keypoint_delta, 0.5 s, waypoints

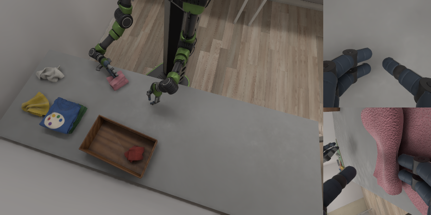R -339 996 617, 63 47 -63, -33 88 33, 56, tips 0 -37 145, 12 36 147, -12 36 147. L -65 963 399, -33 91 -27, -63 0 78, 14, tips 0 16 145, 12 -15 147, -12 -15 147. Base. Camera 1835, 1 94 34, 100 -1 0

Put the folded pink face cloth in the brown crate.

R495486507499505501502497498t500500500i500500500m500499500 L500500500500500500500500500t500500500i500500500m500500500
